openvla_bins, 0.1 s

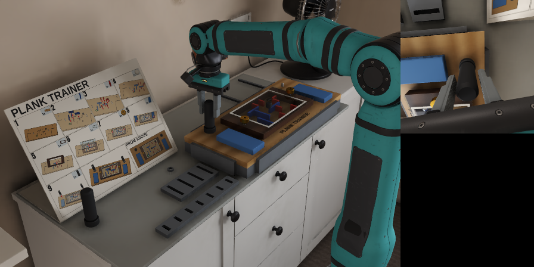R 27 -66 1422, 2 87 50, -84 -25 48, 38. Camera 792, -3 -86 -50

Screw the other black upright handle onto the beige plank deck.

127 117 121 128 128 128 88
